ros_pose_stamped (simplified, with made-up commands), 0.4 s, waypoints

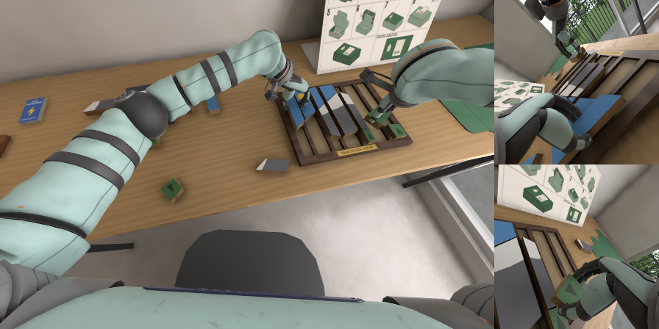R 519 -343 878, 0 0 -100, 62 -78 0, 41, tips 12 12 105, 20 65 106, 6 66 105. L 577 -121 842, 1 -6 -100, -24 97 -6, 25, tips 13 -20 104, 20 -58 105, 5 -58 105. Base. Camera 192 2 1240, 41 3 -91, 5 -100 -1
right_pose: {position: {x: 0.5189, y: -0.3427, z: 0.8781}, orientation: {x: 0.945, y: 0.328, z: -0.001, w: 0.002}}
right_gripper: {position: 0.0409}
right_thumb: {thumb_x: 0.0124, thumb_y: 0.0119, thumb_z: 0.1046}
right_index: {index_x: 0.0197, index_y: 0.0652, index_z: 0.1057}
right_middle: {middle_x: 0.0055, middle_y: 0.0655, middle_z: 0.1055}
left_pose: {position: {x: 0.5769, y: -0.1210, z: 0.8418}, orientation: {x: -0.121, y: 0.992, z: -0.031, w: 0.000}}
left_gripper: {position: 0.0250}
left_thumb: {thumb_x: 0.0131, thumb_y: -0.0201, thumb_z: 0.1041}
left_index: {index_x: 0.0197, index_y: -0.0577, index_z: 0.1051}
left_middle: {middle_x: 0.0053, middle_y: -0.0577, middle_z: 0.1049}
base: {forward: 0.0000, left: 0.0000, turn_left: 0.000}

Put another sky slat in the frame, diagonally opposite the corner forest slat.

right_pose: {position: {x: 0.5187, y: -0.3425, z: 0.8783}, orientation: {x: 0.945, y: 0.328, z: -0.001, w: -0.001}}
right_gripper: {position: 0.0265}
right_thumb: {thumb_x: 0.0141, thumb_y: 0.0289, thumb_z: 0.1017}
right_index: {index_x: 0.0189, index_y: 0.0562, index_z: 0.1045}
right_middle: {middle_x: 0.0056, middle_y: 0.0563, middle_z: 0.1035}
left_pose: {position: {x: 0.5762, y: -0.1175, z: 0.8372}, orientation: {x: -0.125, y: 0.992, z: -0.032, w: 0.006}}
left_gripper: {position: 0.0104}
left_thumb: {thumb_x: 0.0138, thumb_y: -0.0353, thumb_z: 0.1003}
left_index: {index_x: 0.0188, index_y: -0.0496, index_z: 0.1031}
left_middle: {middle_x: 0.0055, middle_y: -0.0507, middle_z: 0.1029}
base: {forward: -0.0002, left: 0.0005, turn_left: 0.001}
